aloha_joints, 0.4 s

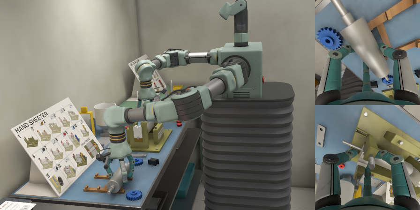R joints 89 12 -91 92 -126 110 138, 482 0 109, -2 -2 -100, 7 100 -2, 41, tips 0 -36 147, 21 12 147, -21 13 146. L joints 79 74 -91 87 -121 92 -11, 446 523 36, 1 0 -100, 100 3 1, 56, tips 0 37 151, 28 -21 149, -29 -21 149. Torso joints 388. Base. Camera -43 1666 669, 26 -92 -28, -96 -26 -7
[1.371, 1.284, -1.586, 1.527, -2.104, 1.614, -0.201, 0.39, 0.000, 0.037, 0.151, 0.028, -0.021, 0.149, -0.029, -0.021, 0.149, 1.545, 0.215, -1.582, 1.605, -2.201, 1.920, 2.413, 0.29, 0.000, -0.036, 0.147, 0.021, 0.012, 0.147, -0.021, 0.013, 0.146, 0.388, 0.000, 0.000, 0.000]

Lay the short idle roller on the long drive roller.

[1.402, 1.290, -1.588, 1.541, -2.121, 1.661, -0.212, 0.29, 0.000, 0.017, 0.147, 0.029, -0.011, 0.148, -0.029, -0.011, 0.148, 1.569, 0.216, -1.574, 1.609, -2.186, 1.938, 2.406, 0.28, 0.000, -0.036, 0.147, 0.021, 0.012, 0.147, -0.021, 0.012, 0.146, 0.388, 0.000, 0.000, 0.000]
